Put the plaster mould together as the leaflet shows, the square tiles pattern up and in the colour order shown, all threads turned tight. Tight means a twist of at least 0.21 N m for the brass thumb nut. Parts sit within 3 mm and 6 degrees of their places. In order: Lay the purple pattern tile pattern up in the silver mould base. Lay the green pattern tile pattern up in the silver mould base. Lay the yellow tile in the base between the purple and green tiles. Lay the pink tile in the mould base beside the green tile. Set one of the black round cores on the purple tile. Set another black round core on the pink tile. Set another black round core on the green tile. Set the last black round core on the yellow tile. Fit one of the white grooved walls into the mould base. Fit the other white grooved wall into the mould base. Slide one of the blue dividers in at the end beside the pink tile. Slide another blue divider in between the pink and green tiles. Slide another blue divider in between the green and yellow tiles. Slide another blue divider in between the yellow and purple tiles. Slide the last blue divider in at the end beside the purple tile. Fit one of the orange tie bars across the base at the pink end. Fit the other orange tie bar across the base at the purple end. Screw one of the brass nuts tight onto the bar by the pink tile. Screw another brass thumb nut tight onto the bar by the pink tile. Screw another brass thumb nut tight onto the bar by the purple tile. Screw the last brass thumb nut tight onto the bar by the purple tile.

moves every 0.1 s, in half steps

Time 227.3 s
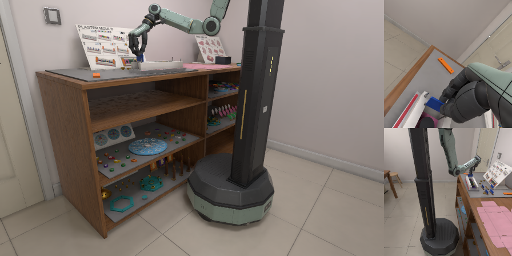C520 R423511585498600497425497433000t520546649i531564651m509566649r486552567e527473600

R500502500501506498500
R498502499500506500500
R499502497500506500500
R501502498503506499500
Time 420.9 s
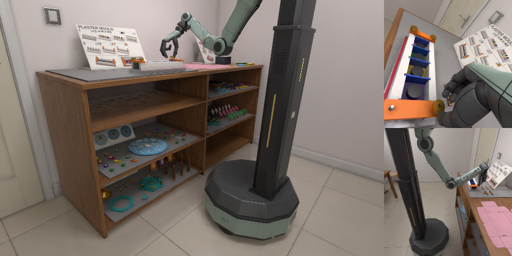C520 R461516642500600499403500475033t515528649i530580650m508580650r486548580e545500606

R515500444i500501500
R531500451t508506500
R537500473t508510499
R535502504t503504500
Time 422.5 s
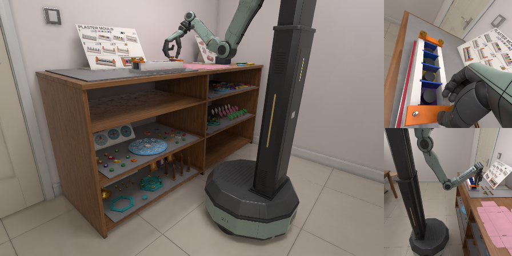C520 R467516634499600500403499475030t520532648i531581650m508581650r486548580e550504600

R524502538t500501500
R509502556t499499500
R488502560
R473504549t499499500m498490498
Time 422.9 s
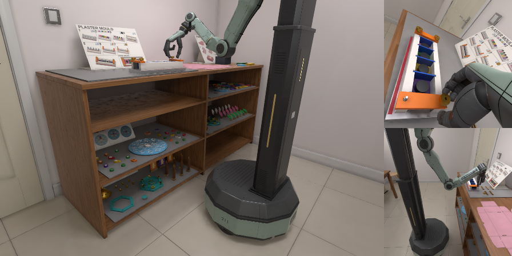C520 R467515644499600499403499475034t520531648i532586651m508582650r486548580e549502605

R466502526
R465500496i499494499m500499500
R476498462i500499500m501501500
R492498447
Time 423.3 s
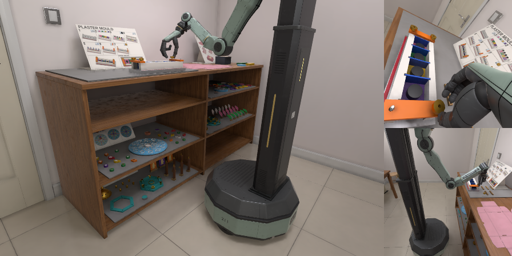C520 R461516642500600499403500475033t515528648i531580650m508580650r486548580e545500606

R514500445m500501500
R530500453t508506500
R537500473t509510500
R535500504t503504500
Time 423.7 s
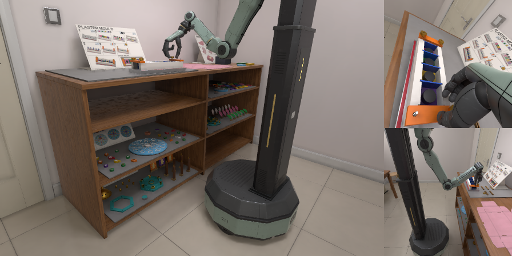C520 R468515634499600500403499475030t521532649i531581650m508581650r486548580e550504600

R524502538t500501500
R513502549t498499500
R506502536
Rm499489498
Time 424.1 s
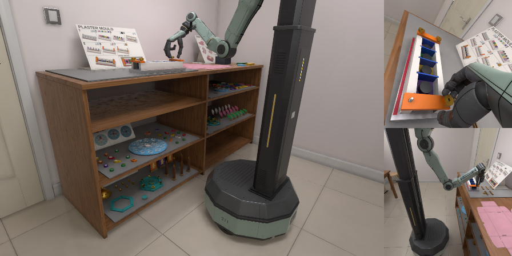C520 R469515641499600499403499474037t520532649i532585651m508589652r486548580e550503603

R508504507m499488497
R508504507i498495499m499487497
R504504514i498494499m500485496
R489504531i498493499m500484496
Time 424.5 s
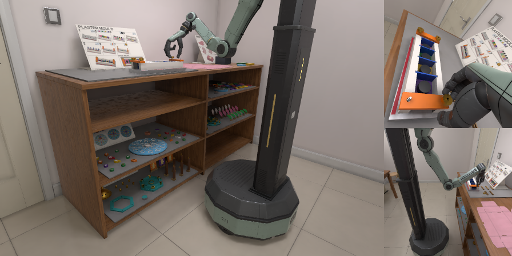C520 R468515642499600499403499475035t519531649i532587651m508584651r486548580e550503603

R476504537i498491498m500485495
R468502523i498489498m500494498
R465500496i499491498m500505501
R475498464i500499500m500508503
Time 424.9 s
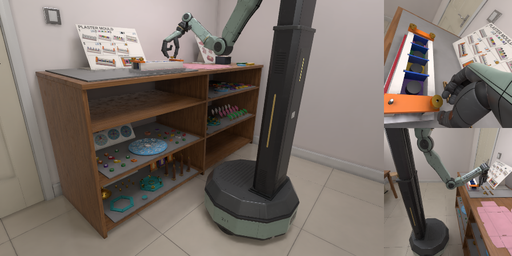C520 R462516645500600499403500475026t519531649i530576649m508576648r486548580e545500607

R492498447i501504501m500507502
R512500444
R529500450t509506500
R537500473t509510499i500501500
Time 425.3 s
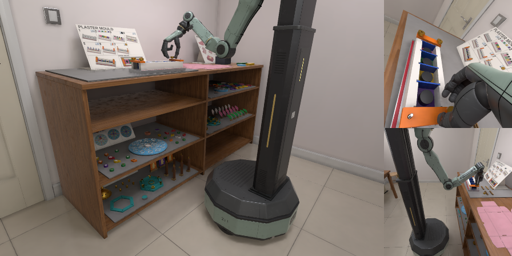C520 R465516634500600500403500475032t519530649i531580650m508581650r486548580e548504600

R535500507t503504499
R524502538t500501500
R509502556t499499500
R488502560
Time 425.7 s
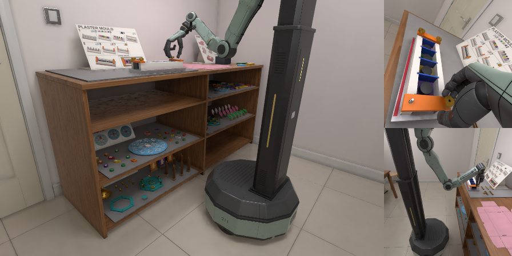C520 R468515641499600499403499474035t520532648i532585650m508587651r486548580e550503603

R473504549t499499500m499490498
R466502526i498494499m500496499
R465500496i499494499m500499500
R476498462i500499500m500501500
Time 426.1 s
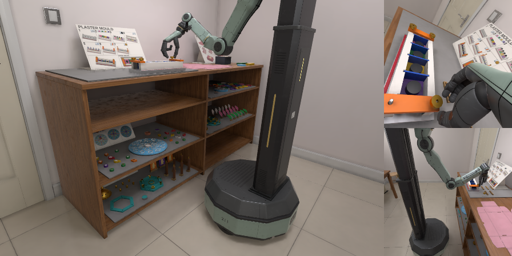C520 R462516645500600499403500475030t520531648i530580650m508580649r486548580e545500607

R492498447
R514500445
R530500453t508506500
R536500475t508510499
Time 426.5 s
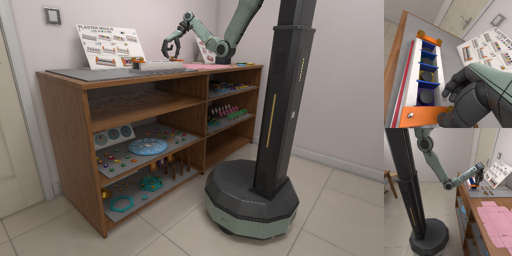C520 R466516634500600500403499475032t519530649i531581650m508581649r486548580e548504600

R535500504t503504500
R524502538t500501500
R509502556t499499500
R489502558
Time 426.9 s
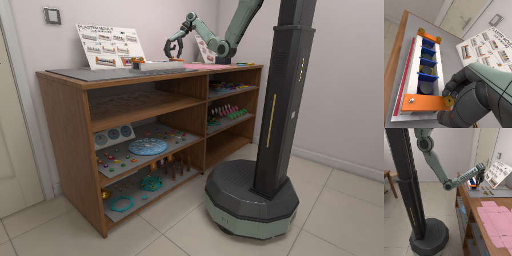C520 R468515641499600499403499474035t520532649i532585651m508587651r486548580e550503603

R474504548t499499500m500490498
R466502526
R464500498i499494499m500499500
R475498464i500499500m500501501
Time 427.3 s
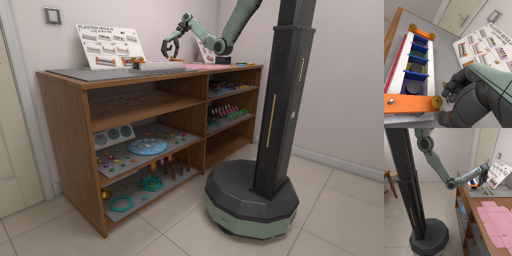C520 R462516645500600499403500475030t520531649i531580650m508580649r486548580e545500607

R492500447
R514500445m500501500
R530500453t508506500
R537500473t508510500
